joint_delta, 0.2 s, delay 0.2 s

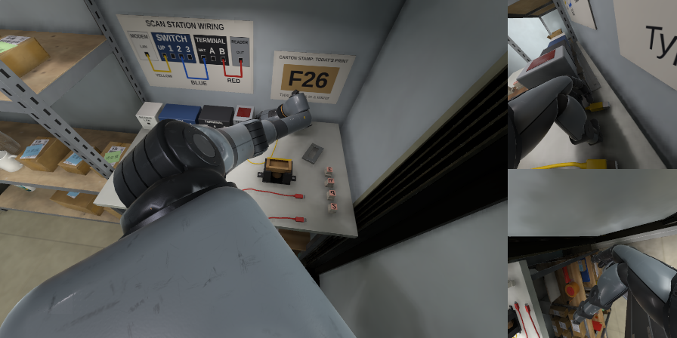R joints -60 32 -11 138 54 -45 83, 224 -172 19, 23 94 -26, 33 -32 -89, 96, tips 17 -13 122, 29 106 123, 6 107 125, -18 107 121. L joints 37 35 -21 33 8 -88 142, 536 604 7, 15 22 -96, 76 -65 -3, 18, tips 17 -22 108, 26 -69 107, 6 -44 75, -13 -41 66. Torso joints 772. Base. Head 56 56. Camera 87 55 656, 32 47 -82, 83 -56 0

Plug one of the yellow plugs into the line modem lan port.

R502497496503490497507500r500500500 L520491489450513529494502t500500500i500495504m500500500r500500500 T499 B500500500 E500500
